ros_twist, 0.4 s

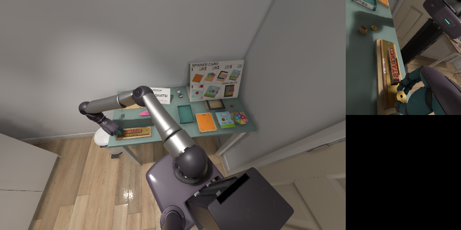R 504 231 54, 0 0 -100, -87 -49 0, 17, tips 15 29 124, 24 61 126, 7 61 125, -10 42 56, -22 41 51. Base. Head -32 56. Camera 3 117 794, 47 -30 -83, -53 -85 0

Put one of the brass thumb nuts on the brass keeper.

twist: {linear: {x: -0.001, y: 0.001, z: -0.019}, angular: {x: 0.00, y: 0.00, z: 0.00}}
gripper: {position: 0.002}
thumb: {thumb_x: 0.000, thumb_y: 0.000, thumb_z: 0.000}
index: {index_x: 0.000, index_y: 0.000, index_z: 0.000}
middle: {middle_x: 0.000, middle_y: 0.000, middle_z: 0.000}
ring: {ring_x: 0.000, ring_y: 0.000, ring_z: 0.000}
little: {little_x: 0.000, little_y: 0.000, little_z: 0.000}
cmd_vel: {linear: {x: 0.000, y: 0.000}, angular: {z: 0.000}}
head: {pan: 0.00, tilt: 0.00}
